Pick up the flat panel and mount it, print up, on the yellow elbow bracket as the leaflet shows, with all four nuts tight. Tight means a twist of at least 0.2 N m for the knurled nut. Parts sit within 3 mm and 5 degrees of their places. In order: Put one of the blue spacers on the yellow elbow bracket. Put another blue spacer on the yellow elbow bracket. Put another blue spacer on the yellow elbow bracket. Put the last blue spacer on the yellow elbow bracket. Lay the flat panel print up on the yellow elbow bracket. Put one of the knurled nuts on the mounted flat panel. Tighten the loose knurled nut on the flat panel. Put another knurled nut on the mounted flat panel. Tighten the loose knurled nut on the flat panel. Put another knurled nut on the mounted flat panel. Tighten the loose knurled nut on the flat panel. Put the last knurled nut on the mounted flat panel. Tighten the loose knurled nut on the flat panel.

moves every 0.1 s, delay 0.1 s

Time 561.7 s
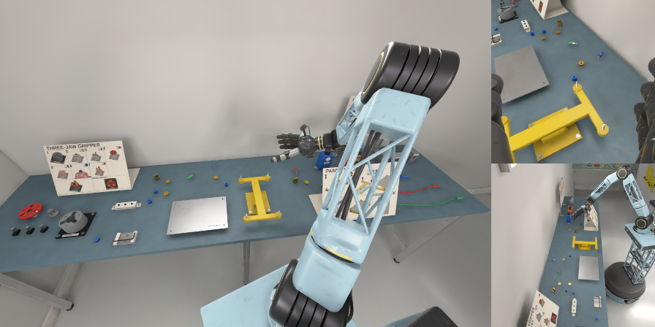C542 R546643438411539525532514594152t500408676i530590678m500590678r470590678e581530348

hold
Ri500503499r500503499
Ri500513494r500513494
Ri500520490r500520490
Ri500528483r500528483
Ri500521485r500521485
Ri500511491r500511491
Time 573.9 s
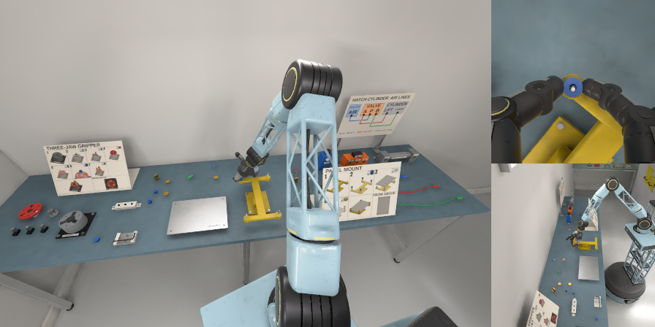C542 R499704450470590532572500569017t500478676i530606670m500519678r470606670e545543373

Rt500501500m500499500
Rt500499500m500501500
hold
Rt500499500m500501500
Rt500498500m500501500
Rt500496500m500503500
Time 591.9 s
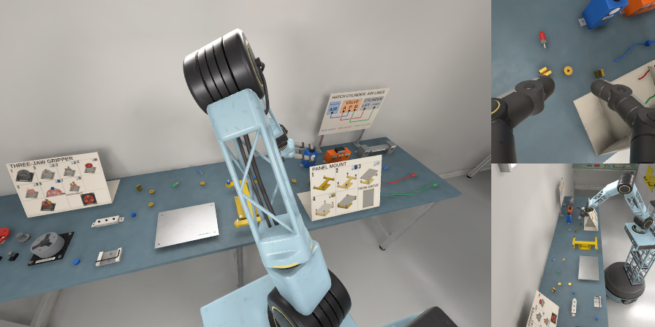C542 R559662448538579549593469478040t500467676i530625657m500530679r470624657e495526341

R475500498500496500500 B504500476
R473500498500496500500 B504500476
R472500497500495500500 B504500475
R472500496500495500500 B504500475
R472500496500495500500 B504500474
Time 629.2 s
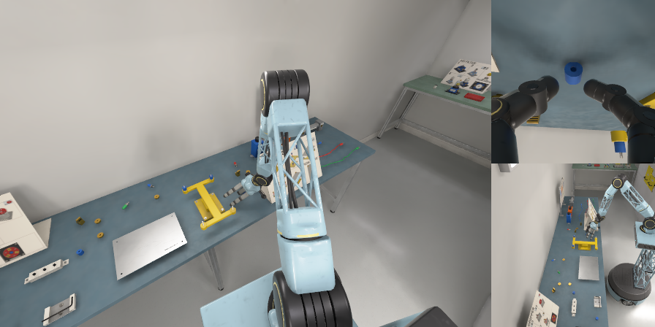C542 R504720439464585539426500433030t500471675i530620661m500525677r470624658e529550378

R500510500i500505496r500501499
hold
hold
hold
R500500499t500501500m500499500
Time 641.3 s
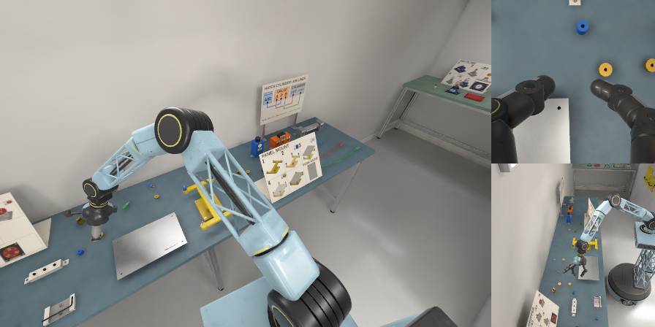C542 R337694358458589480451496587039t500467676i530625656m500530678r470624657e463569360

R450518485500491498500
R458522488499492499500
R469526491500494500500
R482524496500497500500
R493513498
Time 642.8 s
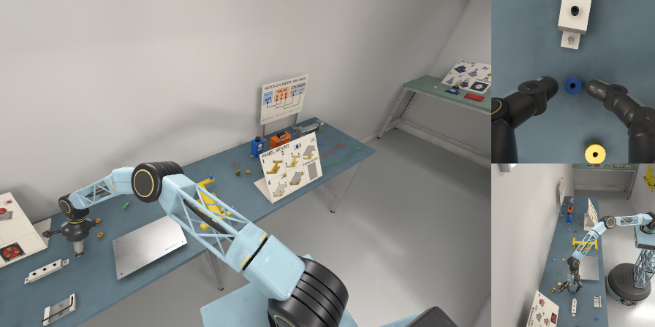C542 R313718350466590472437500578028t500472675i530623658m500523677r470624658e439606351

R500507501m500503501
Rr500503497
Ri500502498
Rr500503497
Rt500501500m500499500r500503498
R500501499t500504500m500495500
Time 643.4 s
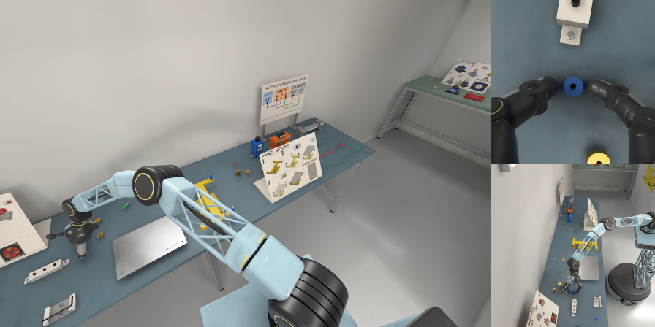C542 R313722350466590472437500578031t500472675i530622659m500527678r470622659e439609351

R500500499t500508500m500492500
R500500500t500501500i500502498m500498500r500501499
Rt500504499i500500499m500494498r500497502
Rt500507498i500496503m500490496r500493506
Rt500508498i500493505m500489496r500492506
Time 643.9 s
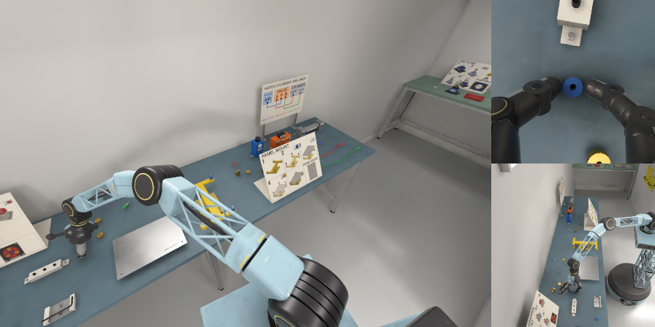C542 R313722350466590472437500578021t500476675i530621660m500521678r470624658e439609351

Rt500504499i500494505m500495499r500492506
R500498500t500501500m500498500r500492506
R500489500i500502498r500493505
R501480500i500504497m500496499r500493505
R501473500t500502500
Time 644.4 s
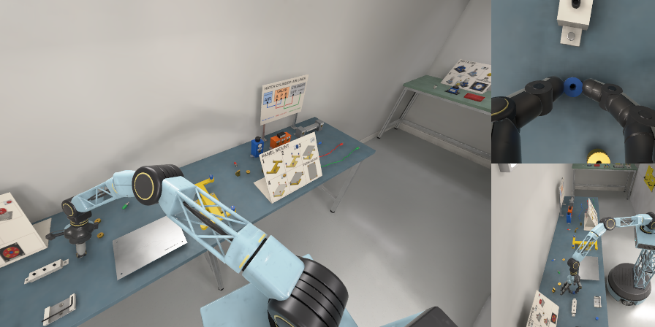C542 R313721350466590472437500578018t500478675i530610669m500519677r470612667e439608351

R500475500e506485502
R500485500
R500494500
hold
hold
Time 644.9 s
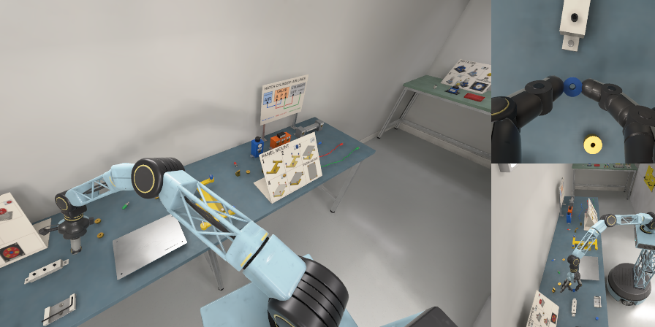C542 R313712350466590473437500578017t500478676i530612668m500519677r470607670e441601352

hold
R511490501500504499500
R522480502500509497500
R537476503500514494500t500504499m500496499e521449504
R547482503500518492500m500494499r500498501e523446500
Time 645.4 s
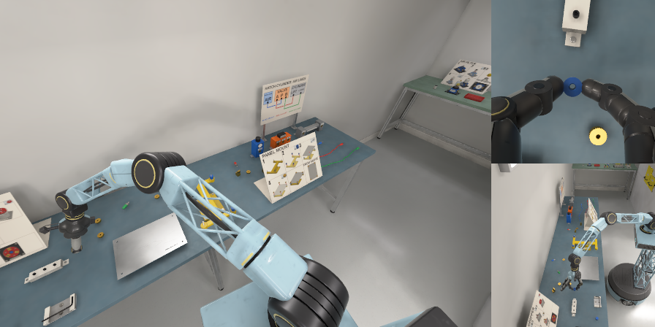C542 R318707350466591475444502583017t500478676i530612668m500519677r470607670e446589353

R553487504501521492500t500505499i500500499m500493498r500496502e523442493
R556488504501522492500t500505498i500499501m500491497r500494503
R560489504501524492500t500506498i500498501m500490496r500493504
R563491505501526492500m500489496r500493504
R565491505502527493500t500507498i500501499r500494503
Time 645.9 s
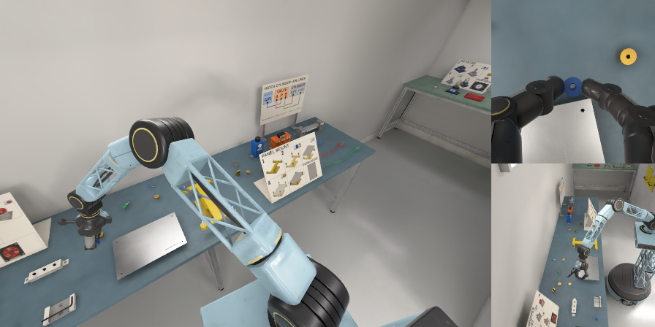C542 R347700353471595489482505598016t500479675i530607671m500518677r470600674e457559345

R565489505502527494500i500503498
R566490505503527494500
R565490505503527495500
R565490504504527496500
R565490505504528497500
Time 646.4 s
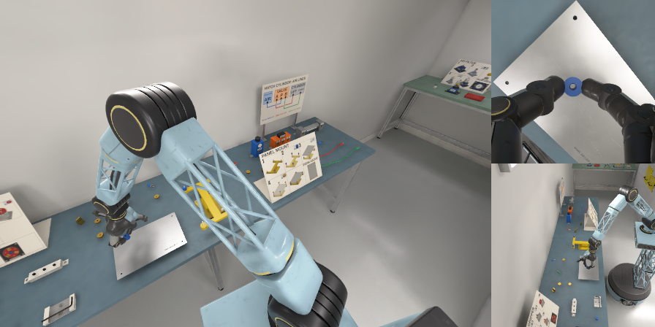C542 R377696355476597504526502597015t500479675i530605672m500518677r470596676e464539329

R565491505504528498500
R564491505505528499500
R563491505505527500500
R560491504505525501500
R558491505506524501500
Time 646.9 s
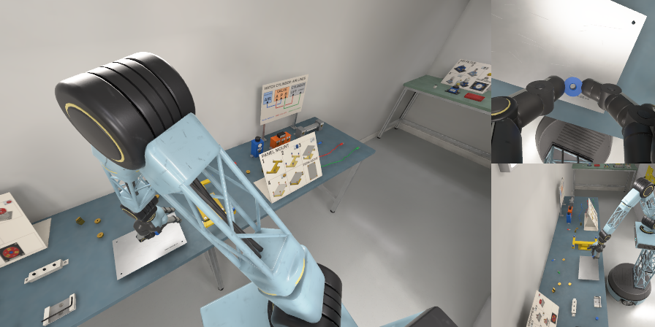C542 R414690359483596522572497569015t500479675i530605672m500518677r470596676e471524304

R557492505506525502500
R557493504507525503500
R559495507507525504500
R558499510507524504500
R546506512506519504500
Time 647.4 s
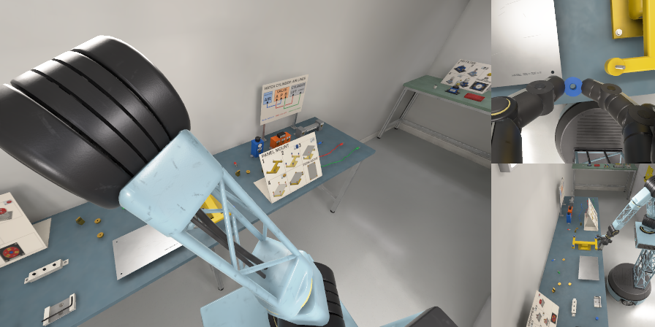C542 R444687362490592537595498531015t500479675i530605672m500518677r470596676e473520288

R530513513505513502500e479513499
R514511510503507501500e481512501
Rt500504499i500502498m500492498r500499500
R501500501i500503498m500494498
Rt500502499i500506496m500495498r500504498
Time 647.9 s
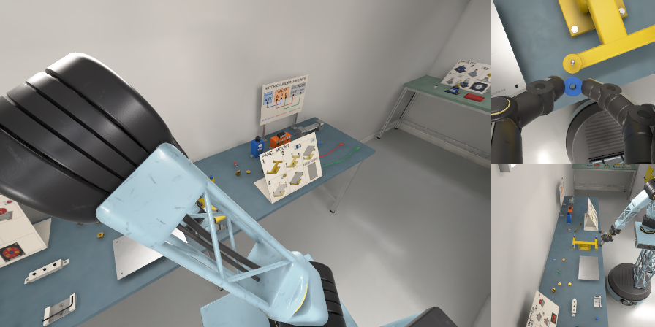C542 R455691366493590543599501516016t500479676i530604673m500518678r470595676e468523288

R499501502i500509494r500508496
R497502510i500508494r500509496
R496504519t500503499i500506495r500507496
R496509521
R497513515i500506496r500503498
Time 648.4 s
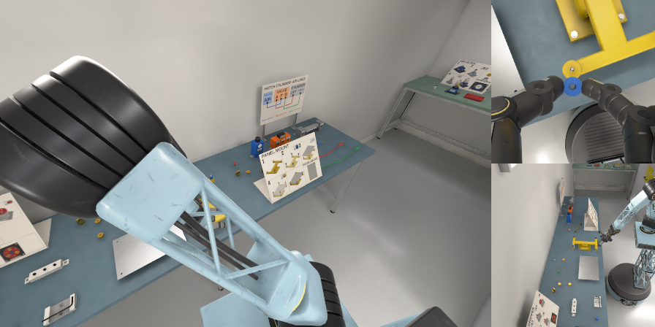C542 R454692370493590544599500516017t500478676i530609670m500518677r470603672e466525292

R498515507
R500515502500500500500
R500514500
R500514500r500501500
R500514500
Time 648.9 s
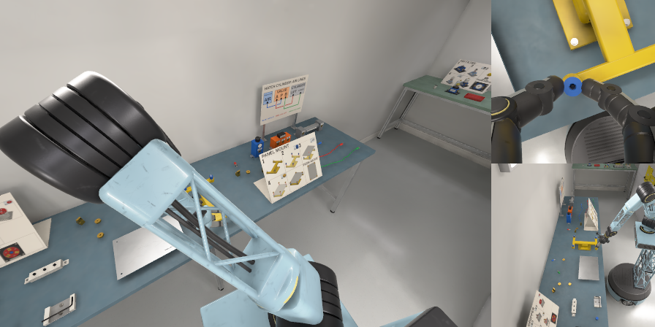C542 R454700374493590543599500516017t500478676i530614666m500518677r470606670e460531300

R500514500
R500509500
hold
hold
Rt500504499m500493498r500498501
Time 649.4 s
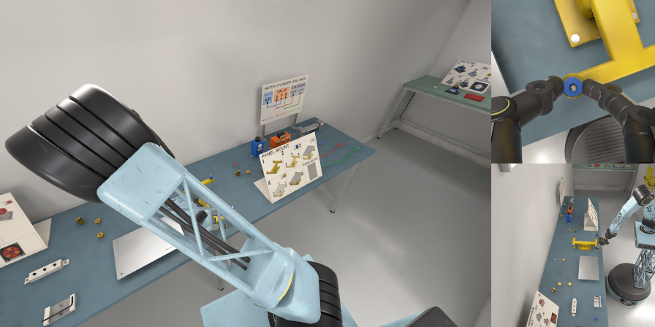C542 R453704374493590544599500516016t500478676i530614666m500518677r470607670e457534302

Rt500503499i500499500m500496499
Rt500501500i500499500m500499500r500499500
Rt500499500i500501499m500501500r500501499
Ri500504497r500502499
Rt500499500m500501500
Rt500498500m500501500
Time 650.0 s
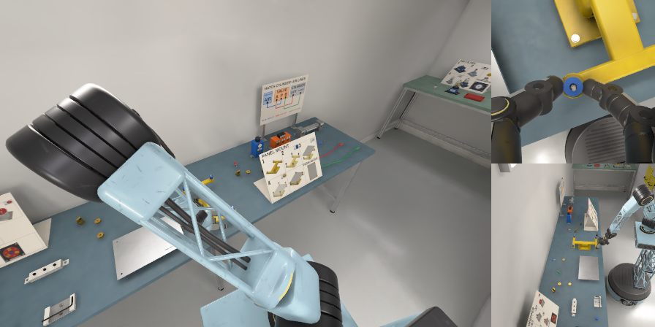C542 R453704374493590543599500516019t500477676i530610669m500520678r470607670e457534302

Rt500497500m500503500
Rt500493500i500507495m500506500r500505497
Rt500491500i500506496m500510500r500511493
Rt500489500i500505496m500512500r500513491
Rt500488500i500506495m500513500r500510492
Rt500490500i500508493m500510500r500506495
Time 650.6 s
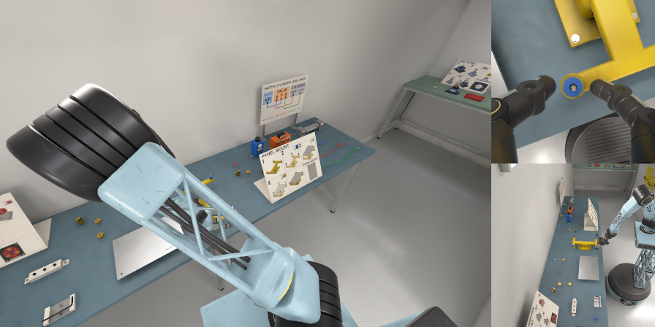C542 R453704374493590543599500516041t500467676i530616665m500531678r470619662e457534302

Ri500508493r500505496
hold
hold
Rr500503497
R501498500
R501486500
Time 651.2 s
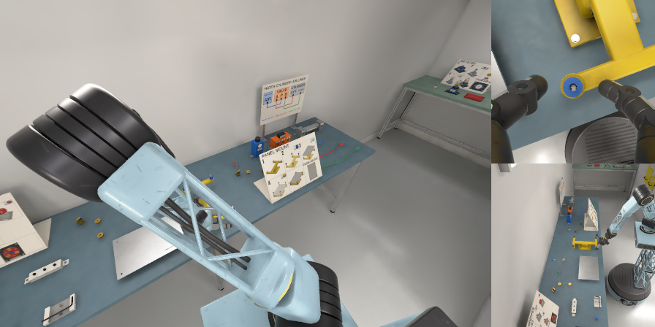C542 R453704374493590543599500516057t500459676i530624657m500539678r470622659e457534302

R500471500
R500460499
R500458500
R500472501
R500489501
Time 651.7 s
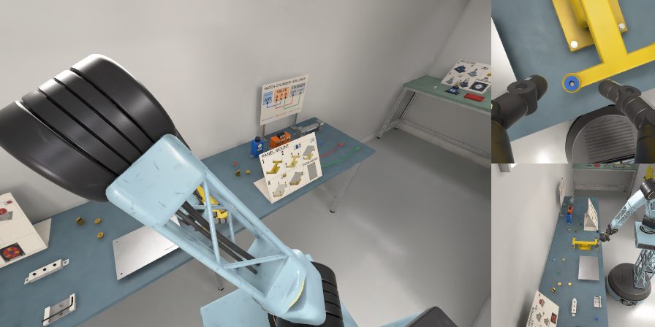C542 R453688374493590543599500516057t500459676i530624657m500539678r470622659e471522293

R500499501
hold
Rt500509500i500496504m500499500r500502498
Rt500513501i500487510r500494505
Rt500521496r500488510
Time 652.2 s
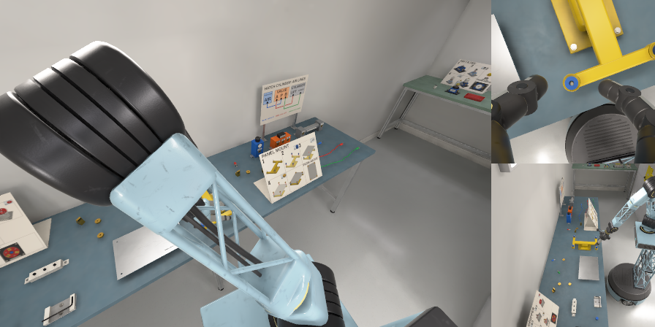C542 R453687374493590543599500516053t500462676i530623659m500539678r470621660e470522292

Rt500521495i500487509r500491507
Rt500521494i500487508r500487509
Rt500518494i500486508r500486508
Rt500517495i500486507r500486508
Rt500516494i500486507r500486507
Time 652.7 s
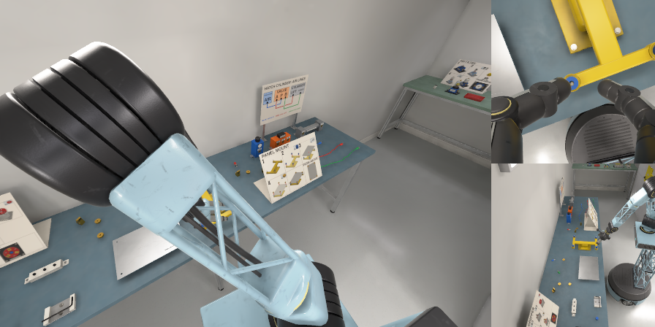C542 R454687374493590543599500516025t500491670i530601674m500539678r470601674e471522292

Rt500514495i500485506r500485506
Ri500485506r500485506
Ri500485505r500487505
Ri500485504r500489503
R500500500i500488503
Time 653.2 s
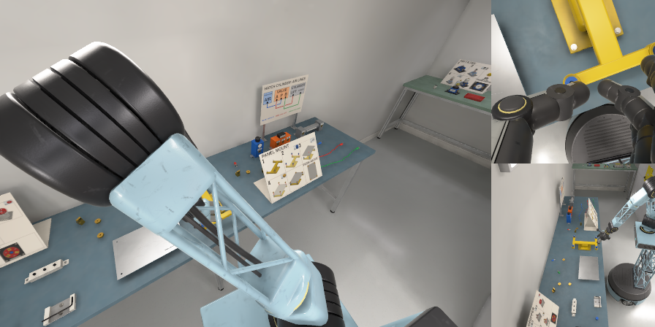C542 R454687374493590543599500516009t500506664i530581682m500539678r470582682e471522292

R499500499500499500500i500491502r500495501
R491501491501493496500i500493501r500494501
R482502482503485492500i500495500r500494501
R475502475504479489500i500496500
R473502473504477488500i500496500r500496500
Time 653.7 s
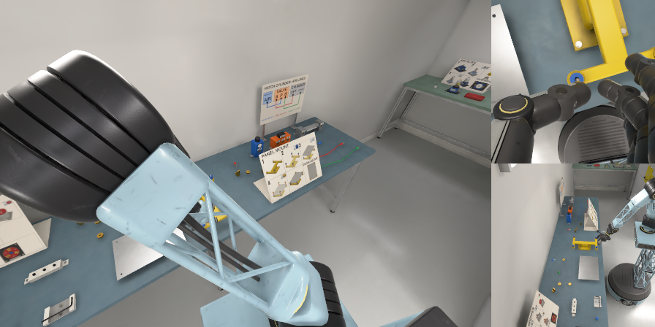C542 R448687369493589545595492529009t500507664i530565685m500539678r470570685e466525282

R473502473504477487500i500496500r500496500
R470503470504475485500i500496499r500496500
R467504467504472484500i500496499r500496500
R464504465505470483500i500496499r500496500
R464504464505470482500i500495499r500496500e493516457
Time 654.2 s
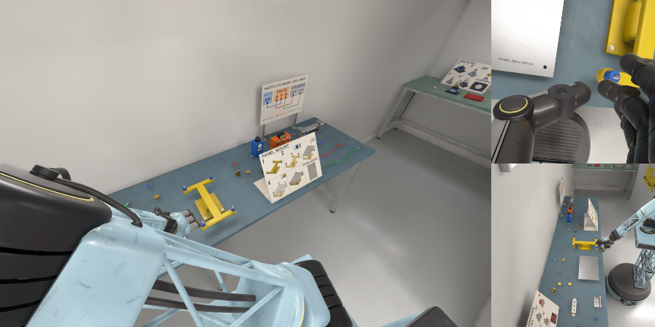C542 R435688356495588548571470563009t500507664i530559684m500539678r470565685e460531264

R467503466504473483500i500495499r500496500e497512467
R474503474503478486500i500495499r500496499e498509478
R484502485502487492500i500495499r500496499
Ri500495499r500496499
Ri500495499r500495499
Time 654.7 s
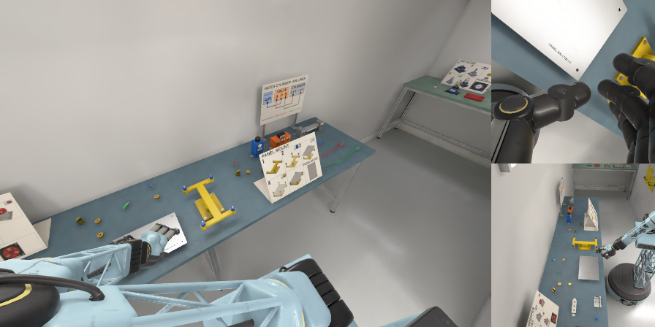C542 R420690341497585552529451582009t500507664i530552683m500539678r470558684e457537247

Ri500495499r500495499
Ri500495498r500495499
Ri500496498r500495499
Ri500496498r500495499
R501499500500499499500i500496498r500495499
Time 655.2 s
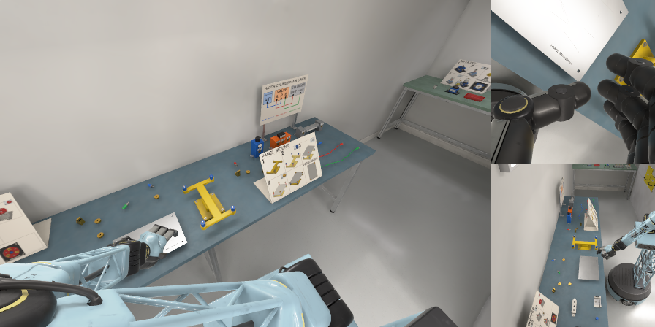C542 R419690341497585552529451582009t500507664i530543680m500539678r470550682e457537247

R501500500500498498500i500496498r500496499
R501500500500496498500r500496498
R502501501501495496500r500496498
R504500501501493495500r500496498
R504501501501491493500r500496498
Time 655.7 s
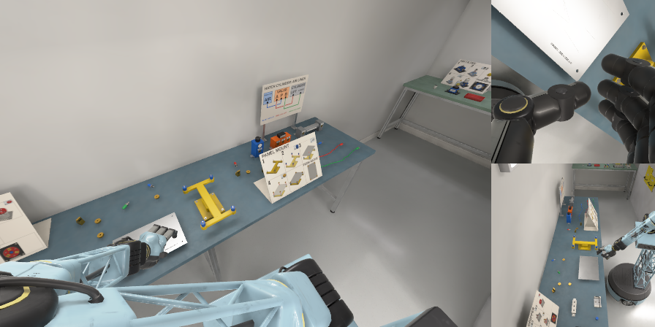C542 R420690341497585552523450583009t500507664i530539678m500539678r470544680e457537247

R505500501502489492500r500496498
R505501501502488491500
R505501501502486489500e499501500
R506501503502485488500e499501502
R506500503503484487500e499501500
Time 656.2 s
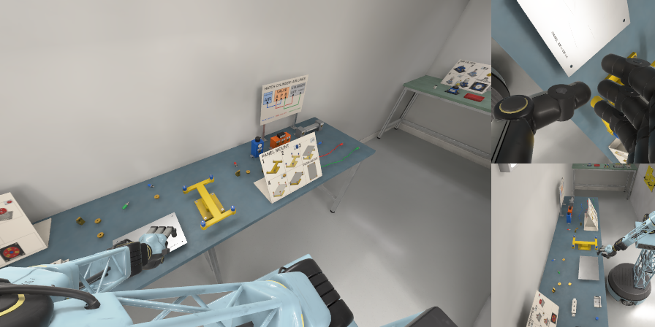C542 R422690341499584554498446584009t500507664i530539678m500539678r470538678e457537247

R506500502503482486500
R506500502503480485500
R506500504503479484500
R505499504504479483500e498503498
R504499504504478482500e497502499
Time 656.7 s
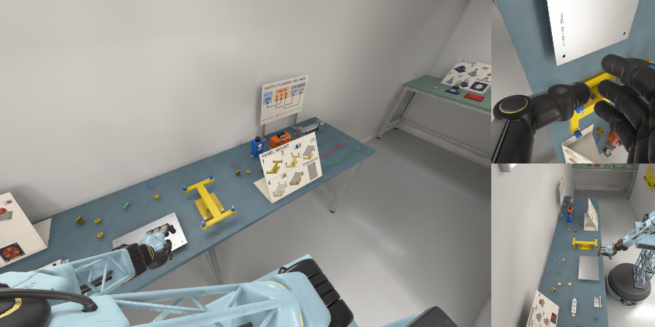C542 R425690343502580560452448571009t500507664i530539678m500539678r470538678e456539246

R503499504504476481500e497503498
R503499504504475480500e497503497
R501499504504475480500e498504497
R500498505505475480500e498504497
R499498505505474479500e498504497
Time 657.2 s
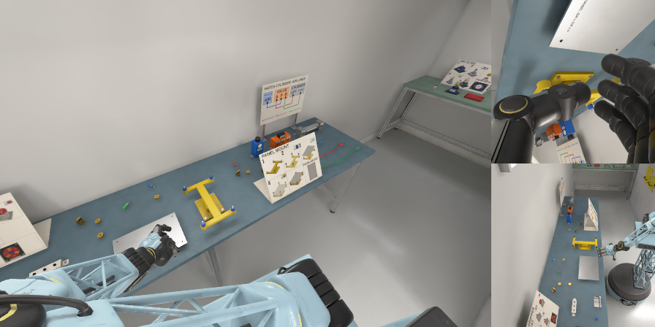C542 R426689346502575566413469538009t500507664i530539678m500539678r470538678e455540245

R498498504505474479500e497503496
R497498503505474479500e497504496
R496498503505473479500e498504496
R494499502505473478500e498504496
R493499501506473479500e497504496
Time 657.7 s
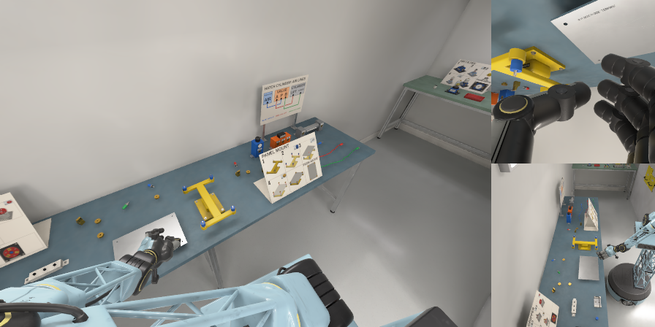C542 R425688348496569572401505490009t500507664i530539678m500539678r470538678e453542244

R491499500506473479500e497504496
R491500499506474479500e498504496
R490501498506474480500e498504497
R489501497506474481500e498504497
R489501496506475481500e498503497
